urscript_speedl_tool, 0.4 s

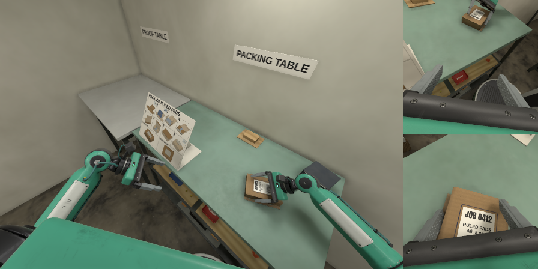R 256 652 316, -72 66 23, -2 -34 94, 100. L -166 506 298, 82 58 6, 8 -1 -100, 100. Base. Camera 1592, 0 69 72, 100 0 0

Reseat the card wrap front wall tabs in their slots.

speedl(in_tool([-0.065, 0.123, 0.001, 0.00, 0.00, 0.00]), a=5) # right
rq_move(24) # right
speedl(in_tool([0.000, 0.000, 0.000, 0.00, 0.00, 0.00]), a=5) # left
rq_move(23) # left
set_base([0.000, 0.000, 0.000])
